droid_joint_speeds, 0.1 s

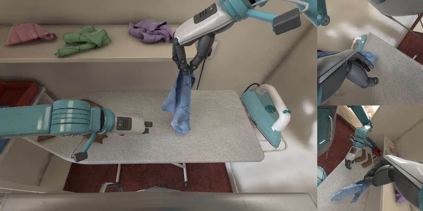R joints 86 38 -58 113 100 -81 -7, 383 -69 1228, 0 0 -100, 12 99 0, 0, tips 14 40 125, 21 49 125, 5 49 127. L joints 60 51 -82 141 41 -56 -5, 327 76 1020, 42 0 -91, 0 100 0, 31, tips 15 -24 124, 21 -70 126, 4 -70 125. Torso joints 411. Base. Head 0 54. Camera 110 0 1457, 58 0 -81, 0 -100 0

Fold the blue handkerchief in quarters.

[0.04, 0.00, -0.06, 0.14, -0.35, 0.14, 0.65, 1.00, 0.000, 0.000, 0.000, 0.000, 0.000, 0.000, 0.000, 0.000, 0.000, -0.01, -0.09, -0.04, 0.00, -0.07, -0.06, -0.03, 0.67, 0.000, 0.000, 0.000, 0.000, 0.000, 0.000, 0.000, 0.000, 0.000, 0.000, 0.000, 0.000, 0.00, 0.00, 0.00]
